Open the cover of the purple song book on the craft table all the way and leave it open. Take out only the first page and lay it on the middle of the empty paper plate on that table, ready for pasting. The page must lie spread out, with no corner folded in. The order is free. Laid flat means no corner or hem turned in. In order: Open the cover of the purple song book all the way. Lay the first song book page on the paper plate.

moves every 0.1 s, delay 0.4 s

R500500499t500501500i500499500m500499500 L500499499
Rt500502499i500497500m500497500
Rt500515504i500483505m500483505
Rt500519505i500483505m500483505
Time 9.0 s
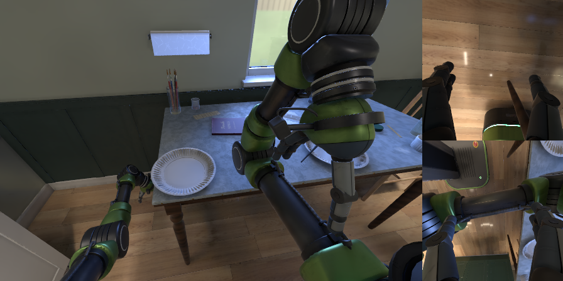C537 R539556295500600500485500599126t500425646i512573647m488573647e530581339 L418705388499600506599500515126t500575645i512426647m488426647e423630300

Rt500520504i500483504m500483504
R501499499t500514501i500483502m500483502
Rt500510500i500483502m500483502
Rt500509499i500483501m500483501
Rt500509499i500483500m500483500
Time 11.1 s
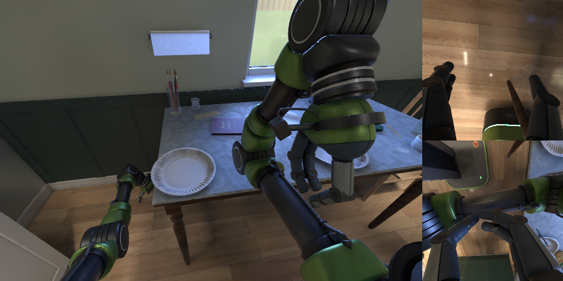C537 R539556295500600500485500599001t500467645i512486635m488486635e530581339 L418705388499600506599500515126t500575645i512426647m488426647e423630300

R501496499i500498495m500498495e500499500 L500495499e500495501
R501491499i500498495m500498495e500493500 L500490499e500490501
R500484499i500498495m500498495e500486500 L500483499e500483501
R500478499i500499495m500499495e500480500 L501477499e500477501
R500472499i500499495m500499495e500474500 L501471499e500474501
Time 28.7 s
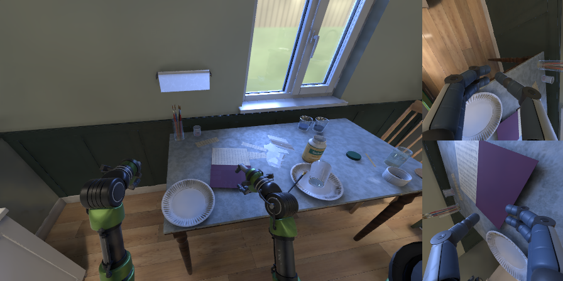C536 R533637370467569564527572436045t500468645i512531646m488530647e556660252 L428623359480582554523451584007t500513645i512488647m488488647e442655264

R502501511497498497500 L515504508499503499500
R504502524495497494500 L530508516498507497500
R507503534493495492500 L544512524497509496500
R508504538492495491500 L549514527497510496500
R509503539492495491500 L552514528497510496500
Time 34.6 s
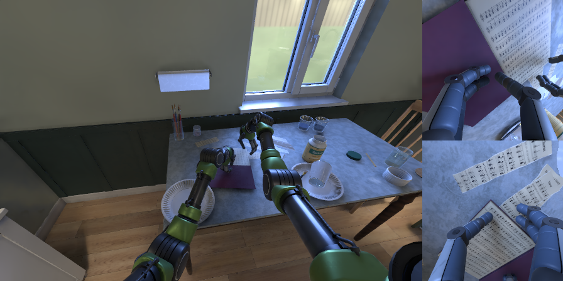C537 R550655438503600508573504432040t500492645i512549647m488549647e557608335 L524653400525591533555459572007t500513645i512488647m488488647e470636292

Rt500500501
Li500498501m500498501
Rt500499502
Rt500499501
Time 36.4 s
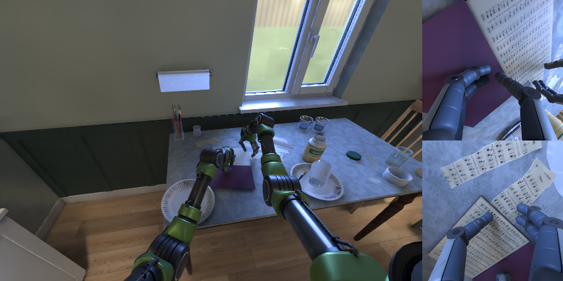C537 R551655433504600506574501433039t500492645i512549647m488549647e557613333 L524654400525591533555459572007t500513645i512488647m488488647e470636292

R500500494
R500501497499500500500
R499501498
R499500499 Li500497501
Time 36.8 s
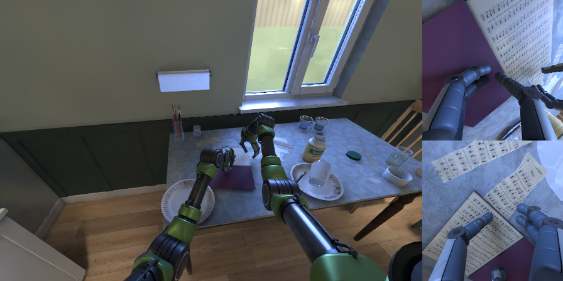C537 R552654429506600504574498433039t500493645i512549647m488549647e557617331 L524654400525591533555459572007t500513645i512488647m488488647e470636292

hold
hold
R498495506501500501500
R498492512503500501500 Lm500497501
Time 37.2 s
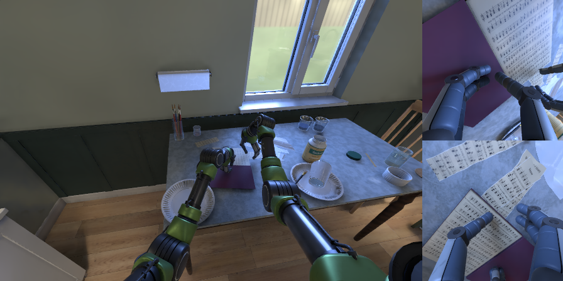C537 R552655428506600503574497433039t500493645i512549647m488549647e557617330 L524654400525591533555459572007t500513645i512488647m488488647e470636292

R497493520504500502500 Li500497500
R496496524505500503500
R496499520
R497500513 Li500498501
hold
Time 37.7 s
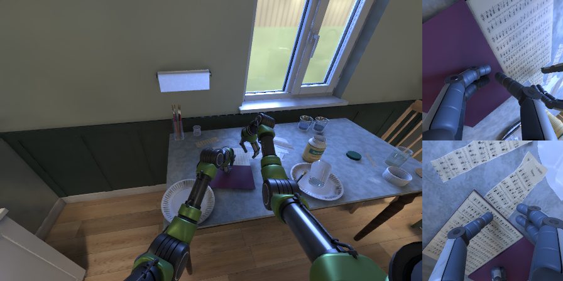C537 R551653431505600505574499433039t500493645i512549647m488549647e557614332 L524654400525591533555459572007t500513645i512488647m488488647e470636292

R499500501
Li500499501
hold
hold
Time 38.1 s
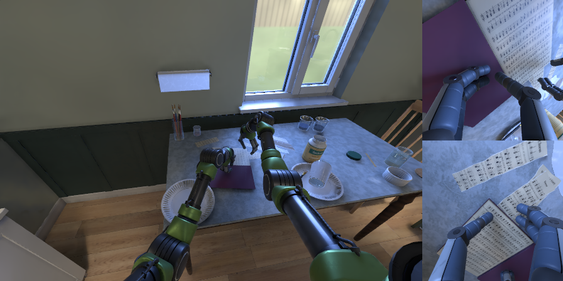C537 R550653438503600508574503433039t500493645i512549647m488549647e558608335 L524654400525591533555459572008t500513645i512487646m488488646e470636292

R500500499
R500502499
R500504499500501500500
R499505499 Li500499501
R499506498
R499505498
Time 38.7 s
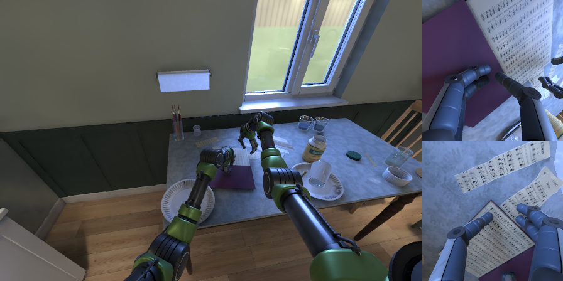C537 R550653438503600508574504433039t500493645i512549647m488549647e557607336 L524654400525591533555459572007t500513645i512488646m488488646e470636292

R499505498
R500506499
R499499499t500499501 L499499499
R500499498t500498501 Lm500496501
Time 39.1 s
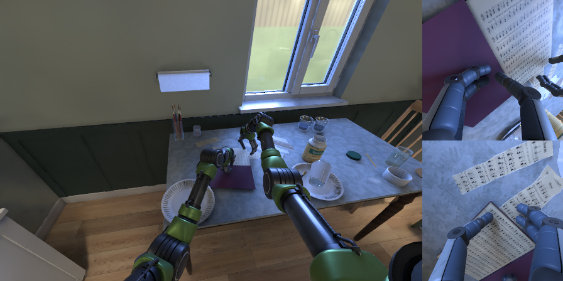C537 R550656438503600508573503432039t500493645i512549647m488549647e557607335 L524654400525591533555459572007t500513645i512488647m488488646e470636292

Rt500496502
R500499498t500496502 Li500498501
Rt500495502
Rt500496501
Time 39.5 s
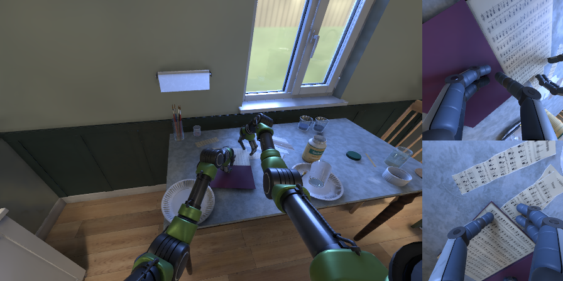C537 R550656439503600509573504432038t500494644i512549647m488549647e558607336 L524654400525591533555459572007t500513645i512488647m488488646e470636292

Lm500498501
R500500498t500498500 L500501499i500499500
R500500496t500500499 L500503499m500499501
R500500493499500499500t500502499
R500499491t500504499
R501498490499499499500
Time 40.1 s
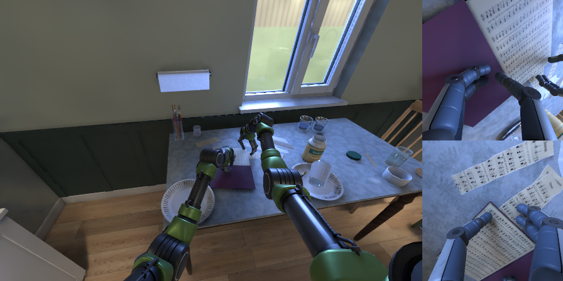C537 R550656438503600508573504432041t500491645i512549647m488549647e557607335 L524653400525591533555459572008t500513645i512488647m488487647e470636292

R501497489499499499500t500502500 L499502500
R502496488498499499500t500500501
R501496487498500498500t500499501
R501496488498500498500
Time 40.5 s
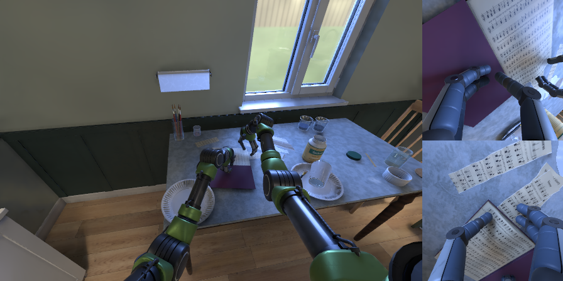C537 R551656437503600507573503432040t500492644i512549647m488549647e557609335 L524654400525591533555459572007t500513645i512488647m488488646e470636292

R500496488498500499500t500499500
R500497488498500499500
R500498490
R500500493 L500502499i500497501
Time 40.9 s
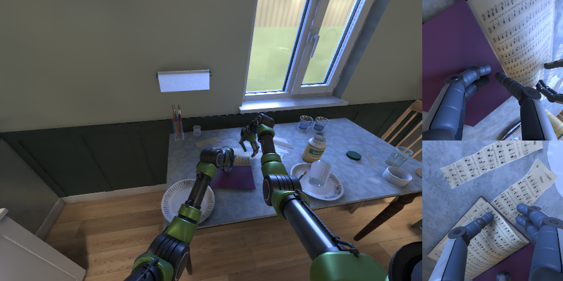C537 R551655433504600506574501433039t500493645i512549647m488549647e558613333 L524654400525591533555459572007t500513645i512488646m488488646e470636292

R500502496
hold
hold
hold
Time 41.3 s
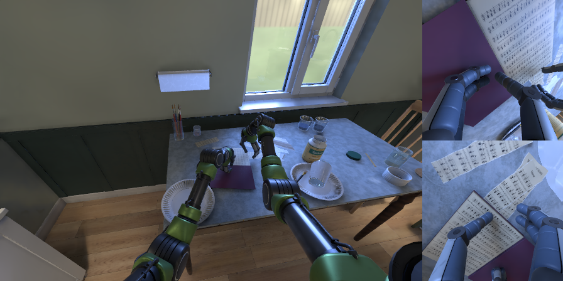C537 R552654430506600504574498433039t500492645i512549647m488549647e557616331 L524654400525591533555459572007t500513645i512488646m488488646e470636292

R498496504
R496493510502500501500
R494493516503500502500
R494496519504500503500
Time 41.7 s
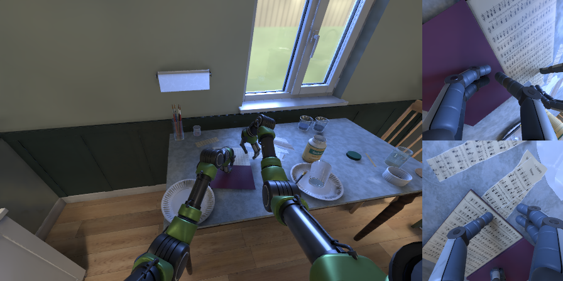C537 R552655429506600504574498433040t500492645i512549647m488549647e557617330 L524654400525591533555459572007t500513645i512488646m488488647e470636292

R495499515
R497501510
R498501504 Li500497501
hold
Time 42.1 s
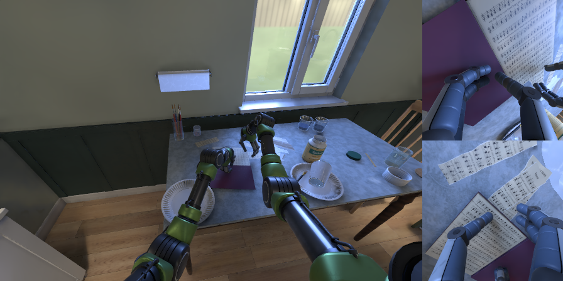C537 R551653433505600506574500433040t500492645i512549647m488549647e557614332 L524654400525591533555459572007t500513645i512488646m488488647e470636292

hold
Li500496501
hold
hold
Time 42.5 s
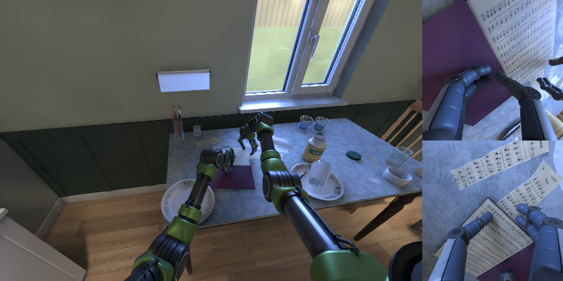C537 R550654436503600507574503433040t500492645i512549647m488549647e557609335 L524654400524591533555459572007t500513645i512488646m488488647e470636292

R499500499 Lm500497502
R500502499501501500500
R500504499 Li500497502
R500505498 Lm500497501
R500506499
R499506499
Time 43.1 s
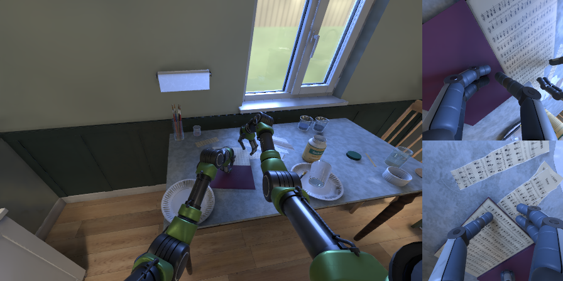C537 R550654436503600507574503433040t500492645i512549647m488549647e557610334 L524654400525591533555459572007t500513645i512488646m488488647e470636292

R499506499
R500499499 L499499499m500496501
R500499498t500498501
hold
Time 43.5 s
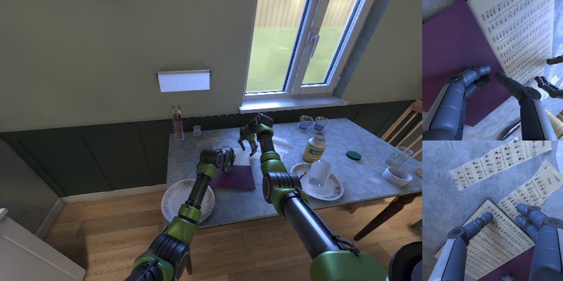C537 R550656437503600508573503432040t500492645i512549647m488549647e557611334 L524654400525591533555459572007t500513645i512488647m488489647e470636292

Rt500497502 Lm500496501
hold
Lm500497501
L500501499
